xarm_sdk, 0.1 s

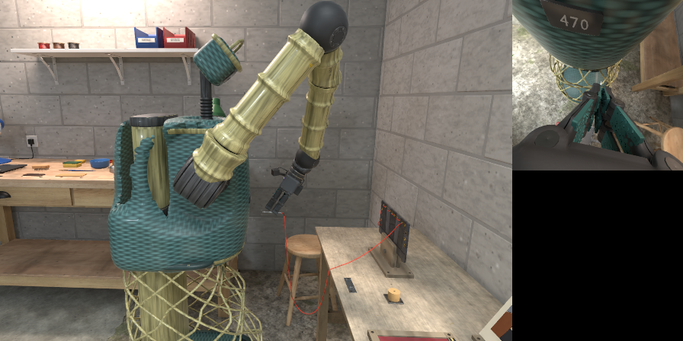R 286 42 927, -52 8 -85, 15 99 0, 3. Base. Camera 269 -1124 1326, -4 98 -22, 100 4 0
arm.set_servo_cartesian([286.4, 42.1, 926.9, 179.9, -31.7, 171.7])
arm.set_gripper_position(23)
base.move(0.0, 0.0, 0.0)

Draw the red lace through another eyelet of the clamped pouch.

arm.set_servo_cartesian([285.7, 42.1, 927.1, 179.8, -31.6, 171.7])
arm.set_gripper_position(0)
base.move(9.3, 0.0, 0.0)
